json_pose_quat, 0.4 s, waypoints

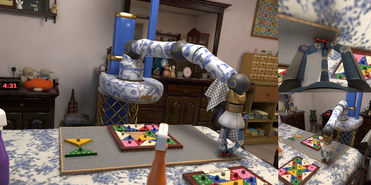R 681 193 36, 1 0 -100, 95 -31 1, 8, tips 0 -11 146, 11 6 146, -10 6 146. Base. Camera 1337 -452 388, -91 37 -20, 35 93 10
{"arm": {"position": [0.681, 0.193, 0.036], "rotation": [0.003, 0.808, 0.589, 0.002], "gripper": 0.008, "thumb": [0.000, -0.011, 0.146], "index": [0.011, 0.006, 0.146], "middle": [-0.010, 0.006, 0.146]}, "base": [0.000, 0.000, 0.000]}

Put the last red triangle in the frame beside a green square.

{"arm": {"position": [0.681, 0.192, 0.047], "gripper": 0.000, "thumb": [0.000, -0.008, 0.145], "index": [0.007, 0.004, 0.144], "middle": [-0.007, 0.004, 0.144]}}
